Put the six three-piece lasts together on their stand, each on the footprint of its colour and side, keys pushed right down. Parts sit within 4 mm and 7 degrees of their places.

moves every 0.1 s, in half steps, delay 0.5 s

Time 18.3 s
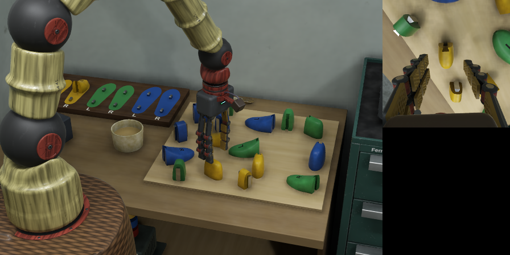C533 R509740597499600500569501573058e462588552

R498554500
R496546497
R498528500
R496510497
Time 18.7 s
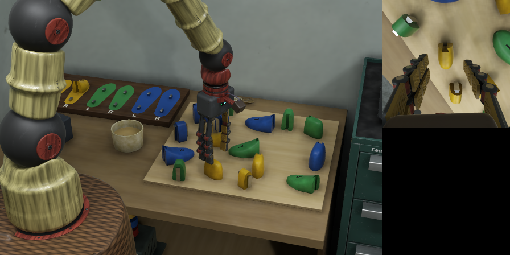C533 R509743597499600500569501573058e464590554

R496502497
hold
hold
hold
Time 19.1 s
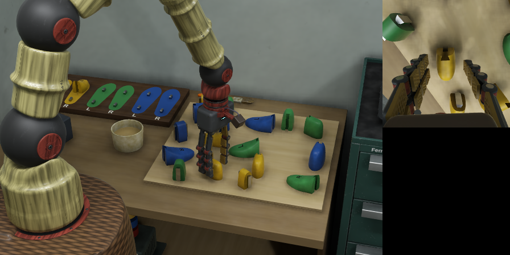C533 R509753597499600500569501573058e468595557

hold
R496496501
R494498501
hold
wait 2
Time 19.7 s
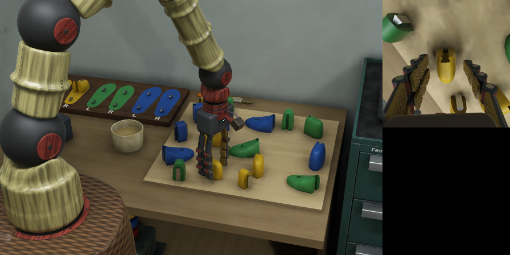C533 R508754597499600500569501573058e468596558

R498496498498500500460
R498496498498500500460
R498496500500500500460
hold
